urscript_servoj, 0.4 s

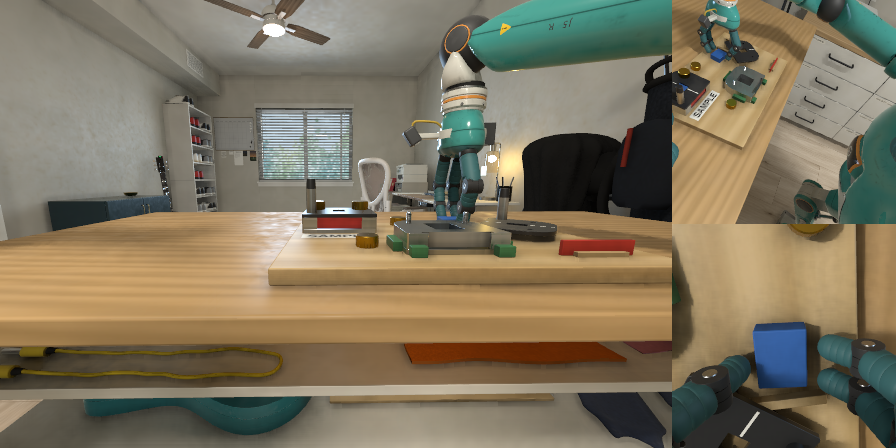R joints 117 43 -65 71 -92 99 -133, 614 -85 38, 0 0 -100, 99 12 0, 41, tips 0 -29 145, 12 28 147, -12 28 147. L joints 33 82 67 121 -38 90 -79, 299 268 323, 29 -84 -46, -86 -44 27, 126, tips 0 75 145, 12 -74 147, -12 -74 147. Torso joints 331. Base. Camera 180 18 90, 97 19 -17, 19 -98 0
servoj([2.0362, 0.7512, -1.1391, 1.2349, -1.6008, 1.7345, -2.3287]) # right
rq_move(173) # right
set_thumb([0.000, -0.029, 0.145]) # right
set_index([0.012, 0.028, 0.147]) # right
set_middle([-0.012, 0.028, 0.147]) # right
servoj([0.5714, 1.4318, 1.1707, 2.1044, -0.6633, 1.5632, -1.3823]) # left
rq_move(0) # left
set_thumb([0.000, 0.075, 0.145]) # left
set_index([0.012, -0.074, 0.147]) # left
set_middle([-0.012, -0.074, 0.147]) # left
set_torso([0.331])
set_base([0.000, 0.000, 0.0000])

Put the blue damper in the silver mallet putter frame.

servoj([2.0351, 0.7516, -1.1390, 1.2357, -1.6010, 1.7333, -2.3289]) # right
rq_move(191) # right
set_thumb([0.000, -0.024, 0.145]) # right
set_index([0.012, 0.023, 0.147]) # right
set_middle([-0.012, 0.023, 0.147]) # right
